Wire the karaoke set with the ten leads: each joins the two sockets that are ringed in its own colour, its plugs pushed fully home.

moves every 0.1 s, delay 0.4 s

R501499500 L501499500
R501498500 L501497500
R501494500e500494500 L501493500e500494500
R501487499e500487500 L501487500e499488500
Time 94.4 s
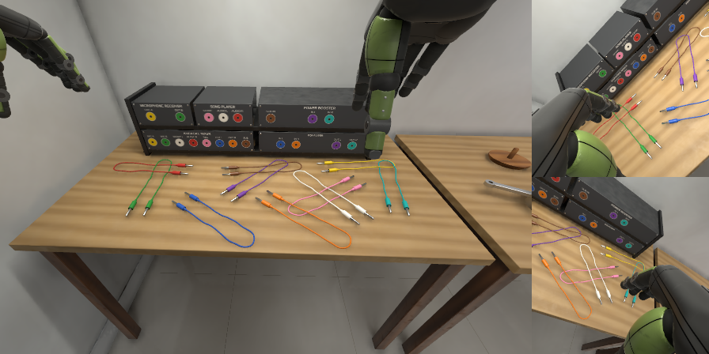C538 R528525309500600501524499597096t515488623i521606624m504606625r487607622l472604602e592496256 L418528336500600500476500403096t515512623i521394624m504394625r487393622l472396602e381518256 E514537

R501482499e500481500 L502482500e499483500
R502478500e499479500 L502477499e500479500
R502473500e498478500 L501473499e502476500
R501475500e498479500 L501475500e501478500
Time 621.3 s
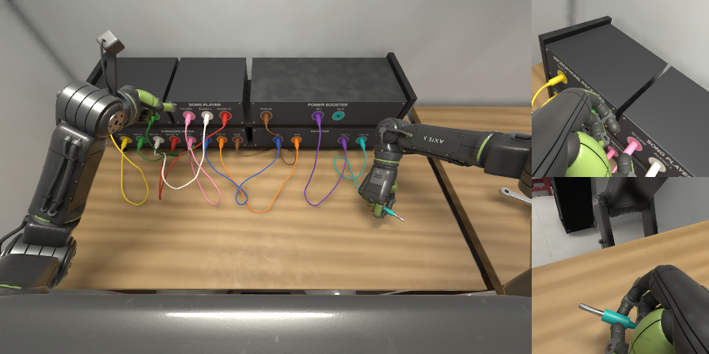C559 R583646313541586469434504425001t519534607i519555609m506545562r490543555l478542550e610567293 L442594358552566554581482444015t517474607i517432608m506456574r490460566l479461559e400605270 E500558

R482488512502467500500
R482489512501467500500e477485517
R482490511501468500500e479480515
R482490511502468501500t500515491i504481486l501500500e481484512
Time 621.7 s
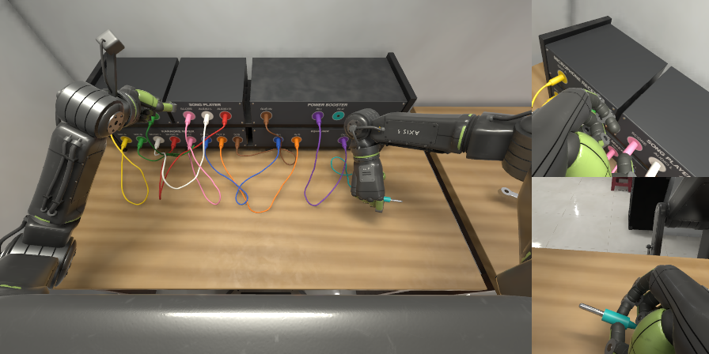C559 R577639318551586496480507402001t519534606i519555609m506546562r489543555l477542551e603563300 L442594358552566554581482444015t517474607i517432608m506456574r490460566l479461559e400605270 E500558

R482490511502467501500t500513492i504482488e485487509
R483490512501467501500e487489507
R484490512501468502500e490488505
R484488513501467502500
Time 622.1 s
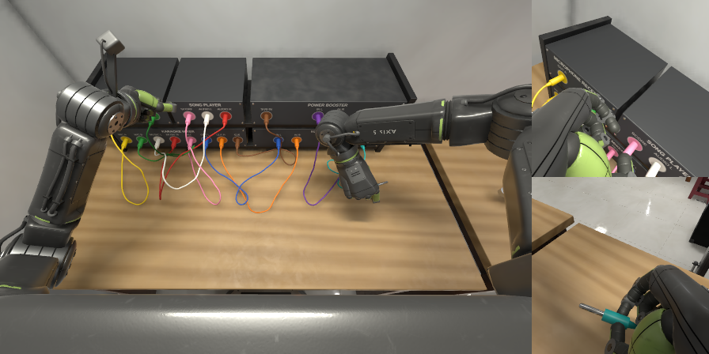C559 R569635324546586523529510405001t519534606i519555609m506546562r489543555l477542551e594557306 L442594358552566554581482444015t517474607i517432608m506456574r490460566l479461559e401605270 E500558

R487487512501467502500
R490484513501467502500
R494483514501468502500
R496482515500469502500e519485489
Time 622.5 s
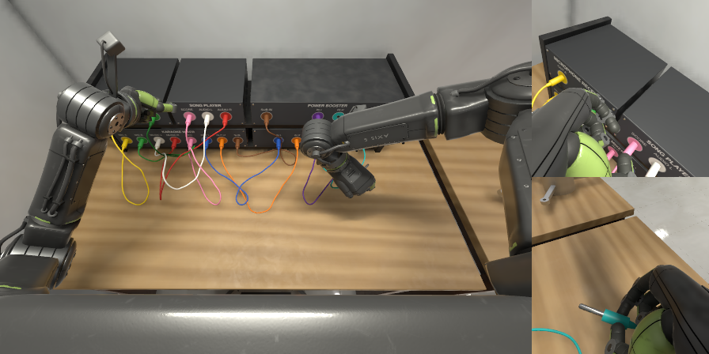C559 R560631331527586544571513431001t519534606i519555609m506546562r489543555l478542551e589551309 L442594358552566554581482444015t517474607i517432608m506456574r490460566l479461559e401605270 E500558

R496486517500473502500e518488489
R497491519500480502500
R499496516500488501500
R500499512
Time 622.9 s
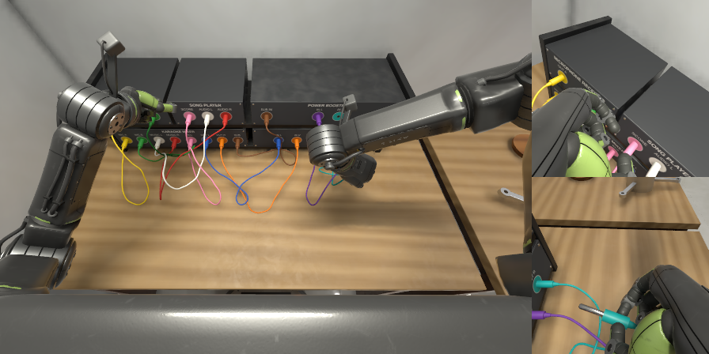C559 R555624338500585552595515474001t519534606i519555609m506546562r489543555l478542551e591543308 L442594358552566554581482444015t517474607i517432608m506456574r490460566l479461559e401605270 E500558

R500500505500499500500
hold
R500499499
hold
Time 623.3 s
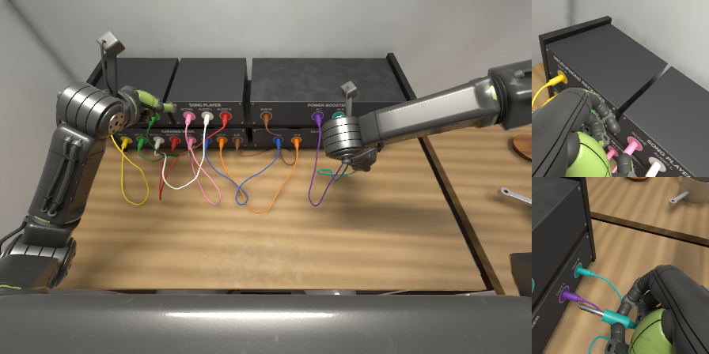C559 R553621345485585550599517500001t519534606i519555609m506546562r489543555l478542551e597539304 L442594358552566554581482444015t517474607i517432608m506456574r490460566l479461559e400605270 E500558

hold
R500499503
R500498508498500500500
R500498515495501501500
R499497522494501501500
